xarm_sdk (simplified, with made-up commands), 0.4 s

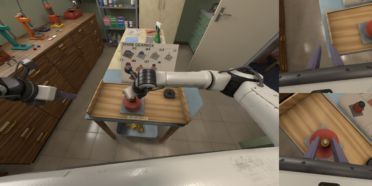R 477 9 124, 41 24 -88, 50 -86 0, 42. L 451 318 189, 49 -11 -87, -21 -98 0, 30. Base. Head -5 52. Camera 145 -7 572, 61 -6 -79, -9 -100 0
right.set_servo_cartesian([477.0, 8.7, 123.5, 179.9, -28.3, 30.3])
right.set_gripper_position(279)
left.set_servo_cartesian([450.7, 318.0, 189.3, 180.0, -29.9, -12.2])
left.set_gripper_position(198)
base.move(0.0, 0.0, 0.0)
head.move(-5.3, 52.2)

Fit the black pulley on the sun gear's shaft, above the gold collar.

right.set_servo_cartesian([485.7, -27.1, 162.5, 179.9, -28.4, 25.8])
right.set_gripper_position(332)
left.set_servo_cartesian([450.7, 318.1, 189.4, 180.0, -29.9, -12.2])
